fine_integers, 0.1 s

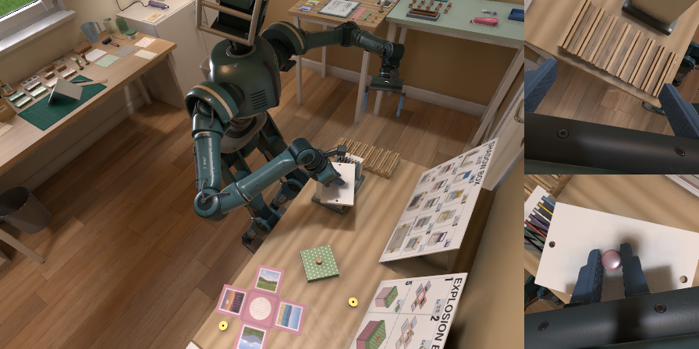R 478 -135 176, 38 43 -82, 76 -65 1, 20. L 466 228 180, 16 -54 -82, -96 -28 -1, 110. Base. Camera 729 -748 1011, -44 46 -77, 81 58 -12
47819,-13531,17623,-25280,-11651,-8000,2030,46643,22774,17995,21574,-16302,6805,10984,0,0,0

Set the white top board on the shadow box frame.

47397,-12371,17523,-26510,-9646,-8380,0,46632,22777,17974,21574,-16302,6806,10984,-8,-13,-1
